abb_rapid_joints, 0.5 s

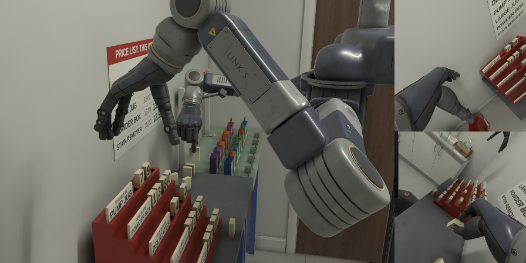R joints 35 72 -72 62 109 -91 -78, 515 -131 189, -6 11 -99, -25 96 12, 2, tips 15 34 125, 16 58 126, 6 44 66, -10 41 58, -21 40 53. L joints 92 88 -44 104 92 -99 11, 373 418 411, 0 0 -100, -100 0 0, 96, tips 15 12 123, 21 -106 124, 4 -106 125, -13 -107 122, -28 -104 102. Torso joints 634. Base. Camera 44 961 610, 37 -88 -30, -92 -39 0
T_ROB_R: MoveAbsJ [35.3,72.2,-71.8,62.3,109.3,-90.8,-78.2], vmax, fine, tool0;
T_ROB_R: g_MoveTo 1.9;
T_ROB_R: Set_thumb [15.0,34.2,125.1];
T_ROB_R: Set_index [15.8,58.4,126.1];
T_ROB_R: Set_middle [6.3,43.8,65.9];
T_ROB_R: Set_ring [-9.9,41.2,58.1];
T_ROB_R: Set_little [-21.5,40.0,53.0];
T_ROB_L: MoveAbsJ [92.2,88.3,-44.2,103.7,92.2,-98.7,11.2], vmax, fine, tool0;
T_ROB_L: g_MoveTo 96.0;
T_ROB_L: Set_thumb [15.1,12.0,123.1];
T_ROB_L: Set_index [21.1,-105.7,124.2];
T_ROB_L: Set_middle [4.0,-106.2,125.3];
T_ROB_L: Set_ring [-12.5,-106.9,121.5];
T_ROB_L: Set_little [-28.1,-104.4,102.2];
Set_torso [634.3];
Set_base [0.0,0.0,0.0];

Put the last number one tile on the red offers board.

T_ROB_R: MoveAbsJ [28.7,81.2,-75.8,84.2,88.7,-60.4,-6.5], vmax, fine, tool0;
T_ROB_R: g_MoveTo 0.0;
T_ROB_R: Set_thumb [16.0,44.0,122.5];
T_ROB_R: Set_index [17.7,49.0,123.2];
T_ROB_R: Set_middle [6.3,44.8,64.4];
T_ROB_R: Set_ring [-9.9,41.7,57.6];
T_ROB_R: Set_little [-21.3,40.4,52.7];
T_ROB_L: MoveAbsJ [92.2,88.4,-44.1,103.6,92.2,-98.7,11.2], vmax, fine, tool0;
Set_base [0.0,-0.1,0.0];
